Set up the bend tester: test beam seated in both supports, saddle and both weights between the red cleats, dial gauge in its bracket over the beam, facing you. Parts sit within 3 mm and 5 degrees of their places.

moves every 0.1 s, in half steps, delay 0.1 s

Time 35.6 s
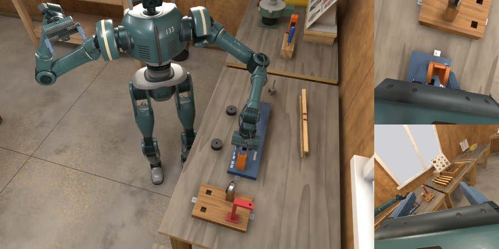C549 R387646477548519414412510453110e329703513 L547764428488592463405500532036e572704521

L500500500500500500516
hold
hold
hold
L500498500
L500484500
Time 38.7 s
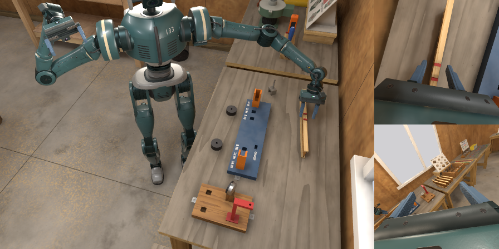C549 R387646478548519414412510453110e329703513 L635765491490592462403499525048e587692560

L500504500
L499520502
L495540503501498498500
L496550501
L498552500
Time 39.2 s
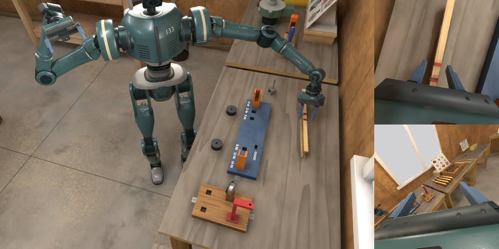C549 R387646478548519414412510453110e329703513 L635771491491592463403500524048e586695558

L500544500
L500532500
L500516500
hold
L500500500
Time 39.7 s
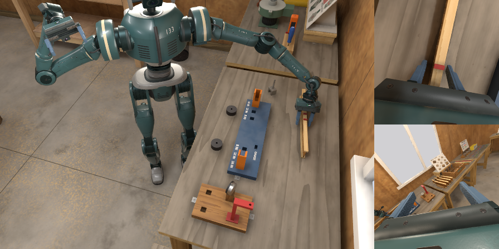C549 R387646478548519414412510453110e329703513 L634779491491592463403500524048e585699555

L500500500500500500460
L500500500500500500460
L500500500500500500460
L500500500500500500466
hold
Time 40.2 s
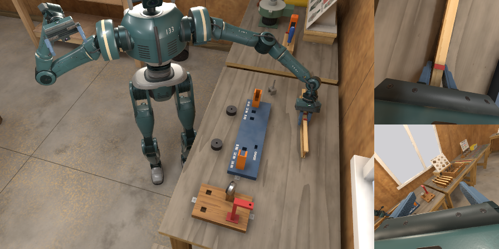C549 R387646478548519414412510453110e329703513 L634779491491592463403500524018e585699555

hold
hold
hold
L500484500
L498466499
L495448497500504500500
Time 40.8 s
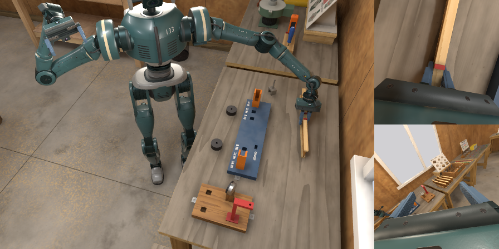C549 R387646477548519414412510453110e329703513 L634776491491592463403500524018e586697557

L486436495498508500500
L468424487498512500500
L448420480500514502500
L427426471500518502500
L413436464500520502500
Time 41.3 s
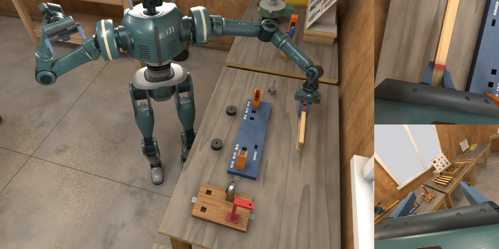C549 R387646478548519414412510453110e329703513 L623756487487592464406500535018e588686565

L403448458500522502500
L397456458499522502500
L395462458498522500500
L395464458500524500500
L394464456500524502500e501506473
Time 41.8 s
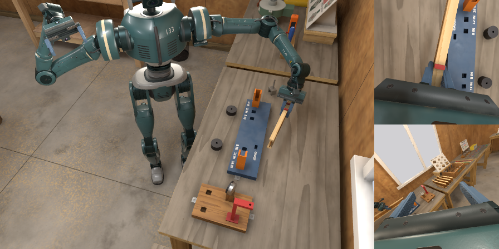C549 R387646478548519414412510453110e329703513 L595744475479592467416500554018e588685565

L396464456499522502500
L399466457498520500500
L401472459500518502500
L412478462500514502500
L426484469500512500500
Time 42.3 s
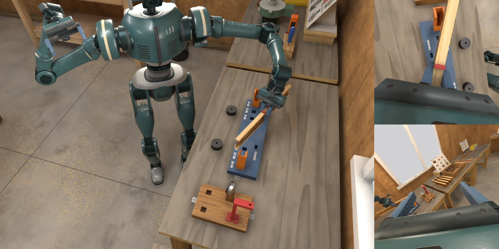C549 R387646477548519414412510453110e329703513 L568736463473592472427500568018e587689554

L445498479500508500500
L463508484498506500500
L482508492
hold
hold
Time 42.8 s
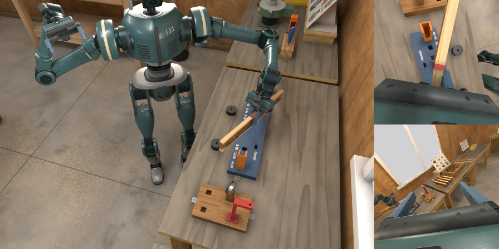C549 R387646478548519414412510453110e329703513 L559737460472592472430500572018e586691549

hold
B501498505
B502496513
B504493523
B505489532
B507486541
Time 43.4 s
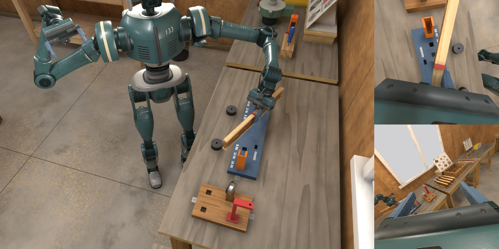C549 R390646471553519418415510448110e330703503 L563737465474592470426500567018e584691556

B508484549
B510482556
B511480562
B512478568
B512477572
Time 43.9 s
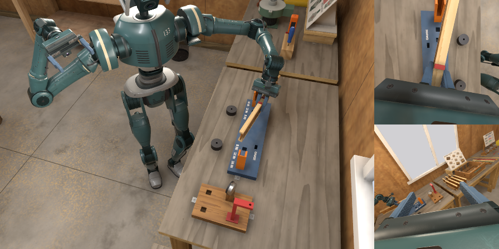C549 R403646452570519431429510430110e337703469 L573737484481592465413500548018e574691577

B513476575
B514475578
B514475580
B514475580
B514475578
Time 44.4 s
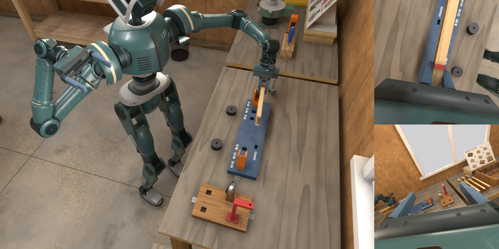C549 R427646431588519456453510412110e359703428 L580737512492592461402500520018e552691602

B514476575
B513477572
L500500500500500502500 B512478568
B510480563
L500498500 B509482556
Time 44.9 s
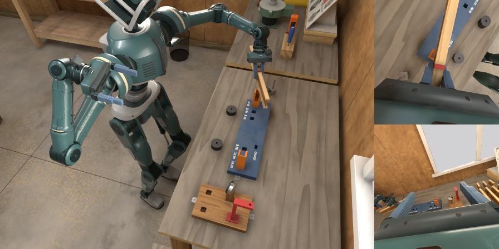C549 R453646419596519481479510403110e389703398 L578737538502592460400499493018e528691617

B508485549
B507487541
B506489533
B504492523
B502496514
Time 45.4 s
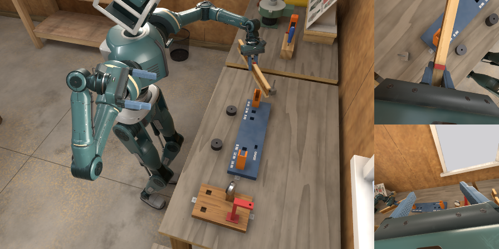C549 R468646415598519495493510401110e408703385 L574737552508592461402499478018e513691622

hold
hold
hold
hold
hold
hold
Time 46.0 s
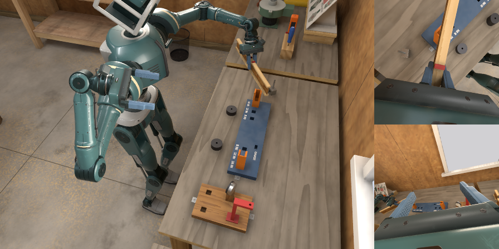C549 R469646415598519496494510401110e409703385 L574737553508592461403499478018e512691623

L497500478500504500500
L492502452500506500500
L490502426500510500500
L487502408500516500500
L484504395500522500500
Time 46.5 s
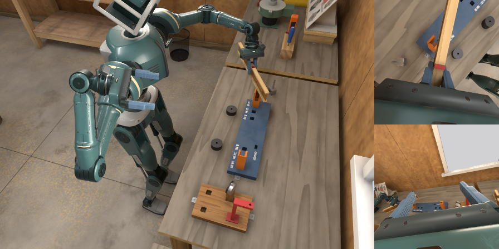C549 R469646415598519496494510401110e409703384 L572737538505592461401499486018e519695615

L483504389500524500500
L482504387500524500500
L482504387498526499500
L482504387498526499500
L485504388500526498500
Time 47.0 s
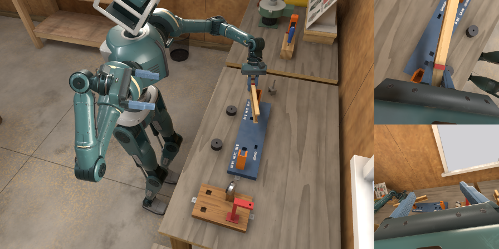C549 R469646415598519496494510401110e409703384 L567739507495592460401499510018e532700592

L483504391500524500500
L484506395500520500500
L486512409500516498500
L489514424498514499500
L493518448498510500500
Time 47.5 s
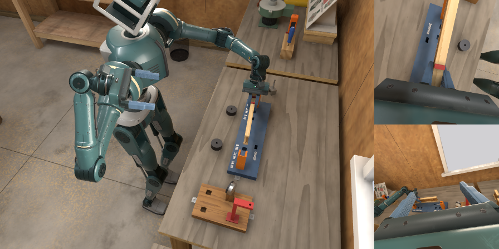C549 R469646415598519496494510401110e409703384 L563742480488592462404500529018e537701567

L496518468
L498512484500502498500
hold
L500500502500500500500
L500500502
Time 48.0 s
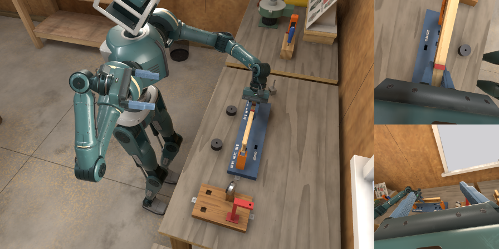C549 R469646415598519496494510401110e409703384 L563744475487592462405500532018e536702563

hold
L502504500
L502508500500500502500
L502510500
L502510500
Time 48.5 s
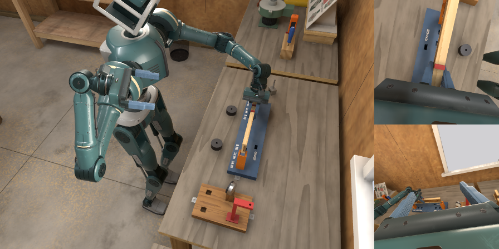C549 R469646415598519496494510401110e409703384 L563746475486592462405499531018e536702562

L500510500
L500510500
L500510500
L500510500
L500510500
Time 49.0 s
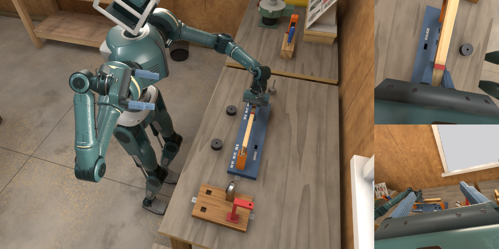C549 R469646415598519496494510401110e409703384 L563749475486592462405499532018e536704562

L500512500
L500512500
L500510500
L500510500
L500510502
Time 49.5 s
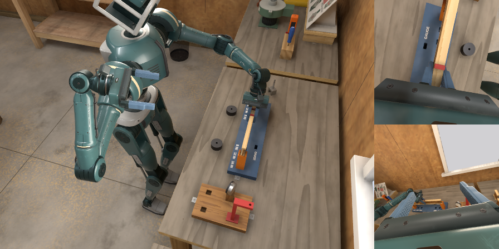C549 R469646415598519496494510401110e409703384 L563752475486592462405499532018e535705562

L500510502
L500510500
L500510500
L500510500
L500510500
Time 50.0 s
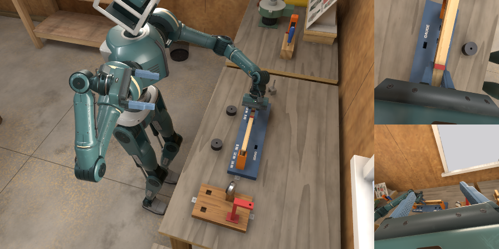C549 R469646415598519496494510401110e409703384 L563755475486592462405499532018e535706562

L500512500
L500512502
L500510502
L500510500
L500510500
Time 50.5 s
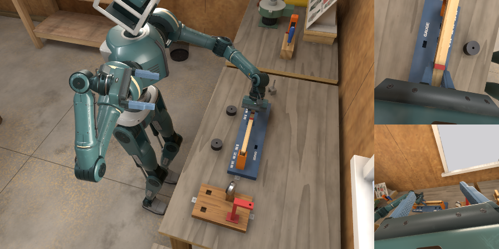C549 R469646415598519496494510401110e409703384 L563758475486592462405499532018e534708562

L500510500
L500510500
L500512500
L500512502
L500510502
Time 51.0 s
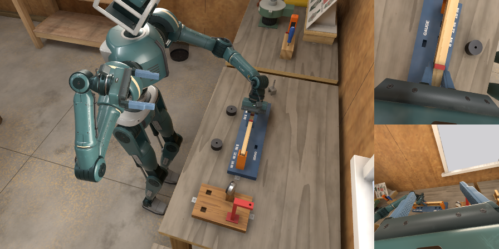C549 R469646415598519496494510401110e409703384 L563761475487592463405499532018e534709561

L500512502
L500512502
L501514504
L502500500500500500500
L502500501
hold
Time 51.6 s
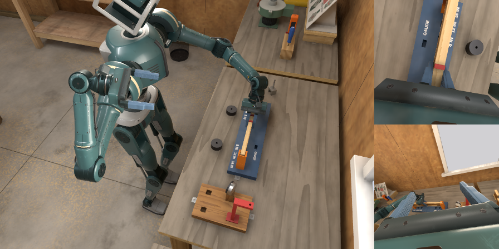C549 R469646415598519496494510401110e409703384 L563762475487592463405499532018e534709561

hold
hold
hold
L500500502500498502516
L501502504
hold
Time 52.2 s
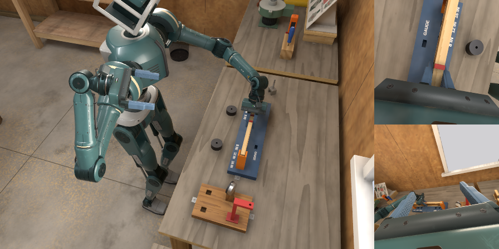C549 R469646415598519496494510401110e409703384 L563762475487592463405499531026e534709561

hold
hold
L500484498
L500464500
L501438504500498500500
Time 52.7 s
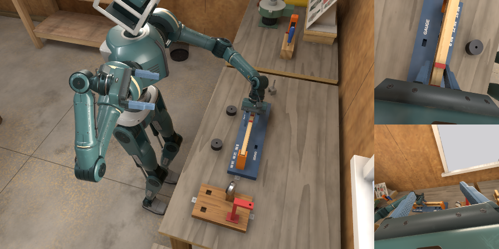C549 R469646415598519496494510401110e409703384 L563759475487592463405499531034e534707562

L504418507500494500500
L520426530500480500500
L541454564500460500530
L551480582500448500500
L551496582500444502500
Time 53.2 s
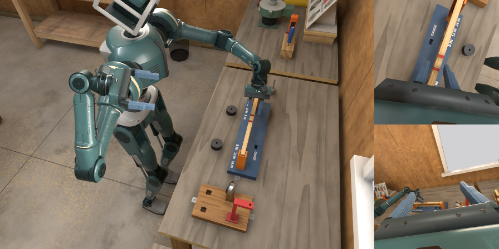C549 R469646415598519496494510401110e409703384 L569743485496592461400499509043e536701575

L548502577500444502500
L545504571500444500500
L542506570500444500500
L542506568500444500500
L540506568500444502500
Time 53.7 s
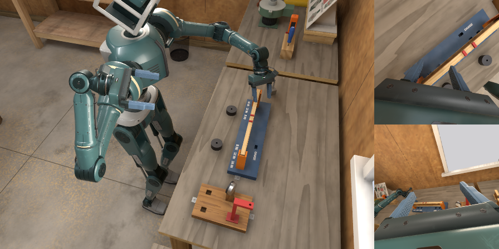C549 R469646415598519496494510401110e409703384 L582744506517592464410499456064e532701590

L539506566500444502500
L539506566502444500500
L540506568502444500500
L540506568500444500500
L538506571500444500500
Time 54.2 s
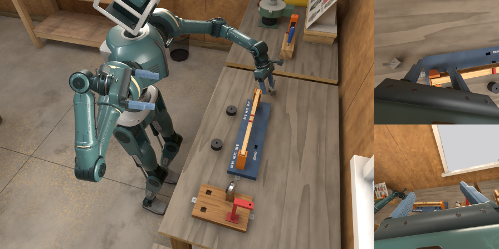C549 R469646415598519496494510401110e409703384 L593745525533592478446499416064e529700597

L539508573502444501500
L539510575502446501500
L541512574502446500500
L540518577500446500500
L536528571500452500500
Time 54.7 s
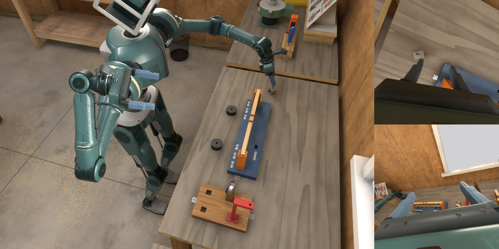C549 R469646415598519496494510401110e409703384 L604748545539592498496500400064e529700598

L530538563502458500500
L521540542502468500500
L512538522500478500500
L505526511500488500500
L501510504
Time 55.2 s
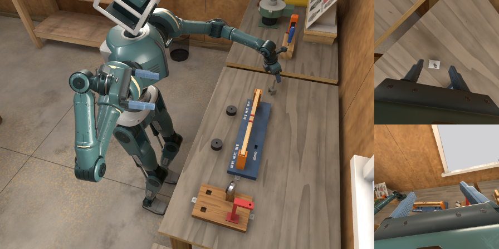C549 R469646415598519496494510401110e409703384 L610758558537592511528500404064e529703596

hold
L500500498
hold
hold
L500520498501498498500
L499542496501496498500
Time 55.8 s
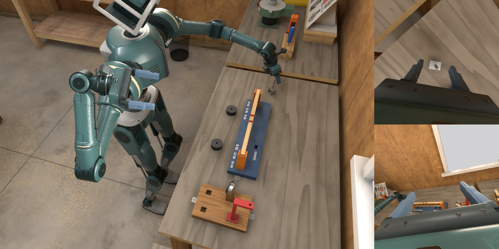C549 R469646415598519496494510401110e409703384 L610760558538592512529500404064e529704596

L499560496
L500566498
L500560498
L500550500
L500538500
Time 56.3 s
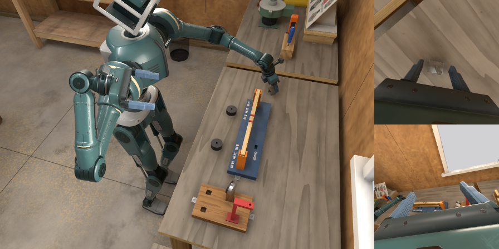C549 R469646415598519496494510401110e409703384 L610776557538592512530501405064e528710591

L500528500
L500514500
hold
hold
L500500500500498500460
L500500500500498500460
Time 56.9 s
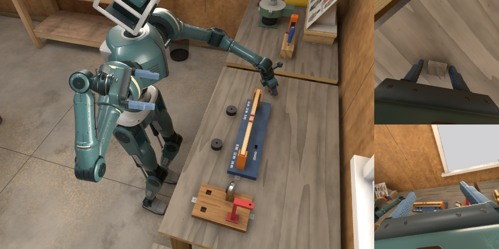C549 R469646415598519496494510401110e409703384 L610780557538592512530501405064e528711590

L500500500500500500460
L500500500500500500460
L500500500500500500460
L500500500500500500490
L500500500500500500490
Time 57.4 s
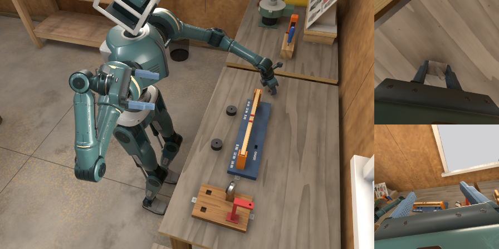C549 R469646415598519496494510401110e409703384 L610780557538592513530501405040e528711590

L500500500500500500490
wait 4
L500486500500502500500
L500468498500504500500
L499450488500514500500
L498438476500524500500
L497434453500534500500
